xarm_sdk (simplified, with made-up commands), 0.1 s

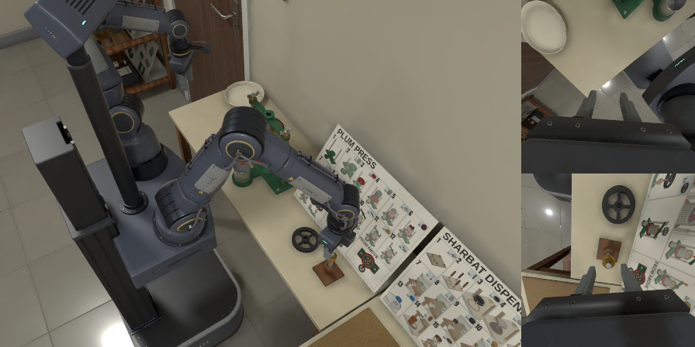R 380 -464 144, 0 0 -100, 97 24 0, 46. L 305 274 252, 0 0 -100, -71 -70 0, 43. Base. Camera -111 -887 1236, 33 54 -78, 85 -53 -1
right.set_servo_cartesian([379.6, -464.1, 144.4, -179.9, -0.1, 104.1])
right.set_gripper_position(353)
left.set_servo_cartesian([305.1, 274.2, 252.2, -179.9, -0.1, -45.5])
left.set_gripper_position(333)
base.move(0.0, 0.0, 0.0)

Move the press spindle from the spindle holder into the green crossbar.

right.set_servo_cartesian([380.4, -462.8, 132.0, -179.9, -0.1, 104.1])
left.set_servo_cartesian([304.9, 274.2, 252.2, -179.9, -0.2, -45.5])
base.move(0.0, -0.1, 0.0)
